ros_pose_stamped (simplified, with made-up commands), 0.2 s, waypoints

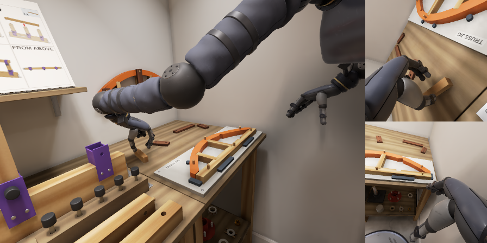R 268 37 130, -16 34 -93, 86 51 4, 96, tips 15 -12 123, 21 106 124, 4 106 125, -13 107 122, -28 104 102. L 252 660 54, 17 11 -98, -60 80 -1, 38, tips 15 -20 125, 24 -73 125, 6 -74 125, -10 -40 66, -21 -39 59. Camera -375 466 327, 96 4 -28, 2 -100 -7
right_pose: {position: {x: 0.2678, y: 0.0371, z: 0.1304}, orientation: {x: -0.482, y: -0.855, z: -0.113, w: 0.155}}
right_gripper: {position: 0.0960}
right_thumb: {thumb_x: 0.0150, thumb_y: -0.0120, thumb_z: 0.1231}
right_index: {index_x: 0.0211, index_y: 0.1057, index_z: 0.1242}
right_middle: {middle_x: 0.0040, middle_y: 0.1063, middle_z: 0.1253}
right_ring: {ring_x: -0.0125, ring_y: 0.1067, ring_z: 0.1216}
right_little: {little_x: -0.0281, little_y: 0.1044, little_z: 0.1022}
left_pose: {position: {x: 0.2522, y: 0.6599, z: 0.0541}, orientation: {x: -0.317, y: 0.943, z: 0.027, w: 0.097}}
left_gripper: {position: 0.0379}
left_thumb: {thumb_x: 0.0148, thumb_y: -0.0204, thumb_z: 0.1248}
left_index: {index_x: 0.0237, index_y: -0.0729, index_z: 0.1251}
left_middle: {middle_x: 0.0061, middle_y: -0.0738, middle_z: 0.1248}
left_ring: {ring_x: -0.0100, ring_y: -0.0403, ring_z: 0.0661}
left_little: {little_x: -0.0215, little_y: -0.0390, little_z: 0.0595}

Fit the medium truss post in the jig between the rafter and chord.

right_pose: {position: {x: 0.2676, y: 0.0366, z: 0.1305}, orientation: {x: -0.482, y: -0.855, z: -0.113, w: 0.156}}
left_pose: {position: {x: 0.2525, y: 0.6622, z: 0.0514}, orientation: {x: -0.314, y: 0.944, z: 0.031, w: 0.097}}
left_gripper: {position: 0.0381}
left_thumb: {thumb_x: 0.0147, thumb_y: -0.0206, thumb_z: 0.1248}
left_index: {index_x: 0.0238, index_y: -0.0733, index_z: 0.1258}
left_middle: {middle_x: 0.0061, middle_y: -0.0739, middle_z: 0.1248}
left_ring: {ring_x: -0.0101, ring_y: -0.0404, ring_z: 0.0654}
left_little: {little_x: -0.0213, little_y: -0.0387, little_z: 0.0597}
